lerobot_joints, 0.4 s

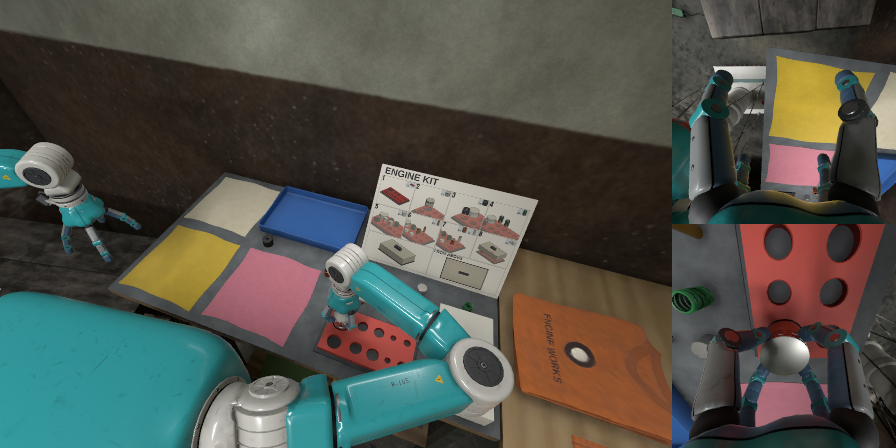R joints 48 82 -44 130 -92 90 113, 346 -336 56, -1 -1 -100, -58 81 0, 44, tips 0 -29 123, 29 0 123, 0 28 123, -28 0 123. L joints 98 83 -71 129 -67 90 113, 343 268 203, 0 0 -100, 71 70 0, 126, tips 0 73 123, 73 0 123, 0 -73 123, -73 0 123. Torso joints 361. Base. Camera -24 -373 782, 68 12 -72, 20 -98 3
{"right_j1.pos": 48.0, "right_j2.pos": 81.7, "right_j3.pos": -44.2, "right_j4.pos": 130.5, "right_j5.pos": -92.4, "right_j6.pos": 90.0, "right_j7.pos": 113.5, "right_grip.pos": 35, "right_thumb_x.pos": 0.0, "right_thumb_y.pos": -28.5, "right_thumb_z.pos": 123.1, "right_index_x.pos": 29.4, "right_index_y.pos": 0.0, "right_index_z.pos": 123.1, "right_middle_x.pos": 0.0, "right_middle_y.pos": 28.4, "right_middle_z.pos": 123.0, "right_ring_x.pos": -27.7, "right_ring_y.pos": 0.0, "right_ring_z.pos": 122.8, "left_j1.pos": 98.5, "left_j2.pos": 82.8, "left_j3.pos": -71.1, "left_j4.pos": 129.3, "left_j5.pos": -66.6, "left_j6.pos": 90.4, "left_j7.pos": 113.2, "left_grip.pos": 100, "left_thumb_x.pos": 0.0, "left_thumb_y.pos": 72.7, "left_thumb_z.pos": 123.1, "left_index_x.pos": 72.8, "left_index_y.pos": 0.0, "left_index_z.pos": 123.1, "left_middle_x.pos": 0.0, "left_middle_y.pos": -72.8, "left_middle_z.pos": 123.1, "left_ring_x.pos": -72.8, "left_ring_y.pos": 0.0, "left_ring_z.pos": 123.1, "t1.pos": 361.4, "forward.pos": 0.0, "left.pos": 0.0, "turn_left.pos": 0.0}

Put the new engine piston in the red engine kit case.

{"right_j1.pos": 47.6, "right_j2.pos": 81.3, "right_j3.pos": -44.6, "right_j4.pos": 130.3, "right_j5.pos": -93.2, "right_j6.pos": 89.6, "right_j7.pos": 113.4, "right_grip.pos": 23, "right_thumb_x.pos": 0.0, "right_thumb_y.pos": -13.9, "right_thumb_z.pos": 117.8, "right_index_x.pos": 8.0, "right_index_y.pos": 0.0, "right_index_z.pos": 114.6, "right_middle_x.pos": 2.0, "right_middle_y.pos": 8.4, "right_middle_z.pos": 115.0, "right_ring_x.pos": -8.8, "right_ring_y.pos": 0.0, "right_ring_z.pos": 114.9, "left_j1.pos": 98.5, "left_j2.pos": 82.8, "left_j3.pos": -71.1, "left_j4.pos": 129.3, "left_j5.pos": -66.6, "left_j6.pos": 90.4, "left_j7.pos": 113.2, "left_grip.pos": 100, "left_thumb_x.pos": 0.0, "left_thumb_y.pos": 72.7, "left_thumb_z.pos": 123.1, "left_index_x.pos": 72.8, "left_index_y.pos": 0.0, "left_index_z.pos": 123.1, "left_middle_x.pos": 0.0, "left_middle_y.pos": -72.8, "left_middle_z.pos": 123.1, "left_ring_x.pos": -72.8, "left_ring_y.pos": 0.0, "left_ring_z.pos": 123.1, "t1.pos": 361.4, "forward.pos": 0.0, "left.pos": 0.0, "turn_left.pos": 0.0}
